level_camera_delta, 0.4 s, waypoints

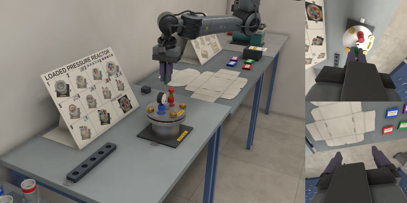R 476 411 1837, 0 100 0, 47 0 88, 94. L 55 462 1176, 0 100 0, 91 0 -41, 12. Base. Camera 1510, 0 43 90, 100 -1 0

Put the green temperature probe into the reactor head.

R500500500 L504523480499509500488
